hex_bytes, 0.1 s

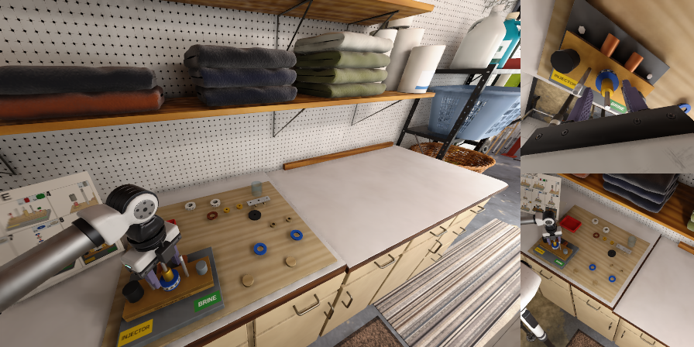R -242 443 256, 0 100 0, 37 0 93, 54. Base. Camera 557, 0 51 86, 100 0 0

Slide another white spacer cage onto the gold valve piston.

7FB80273280080080082B800800800
